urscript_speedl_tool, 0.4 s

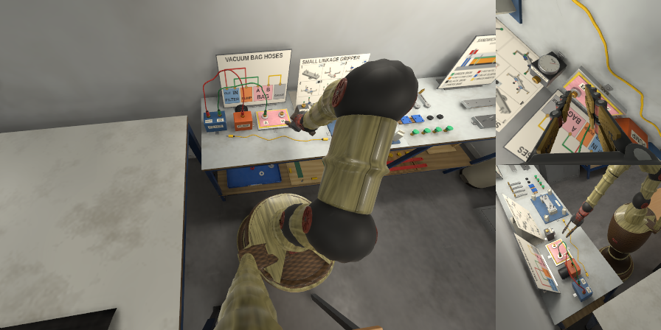R 249 751 629, -3 75 66, -62 50 -60, 29. Camera 866, 0 91 42, 100 0 0

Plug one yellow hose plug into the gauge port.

speedl(in_tool([0.076, -0.034, -0.012, -0.15, 0.52, -0.44]), a=5)
rq_move(198)
